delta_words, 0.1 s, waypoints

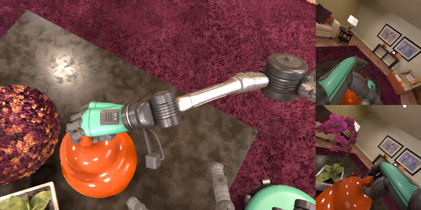R -169 751 229, -46 89 -2, -89 -46 -4, 25, tips 15 27 124, 21 68 125, 4 67 125, -13 63 122, -27 65 109. L 23 441 67, -37 30 88, 92 -1 39, 96, tips 15 12 123, 21 -106 124, 4 -106 125, -13 -107 122, -28 -104 102. Camera 1632, 0 92 39, 100 0 0

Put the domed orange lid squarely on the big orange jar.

R down 6 close 14t502520494i500488497m500494498l500500500 L right 1 up 1 tipaway 0
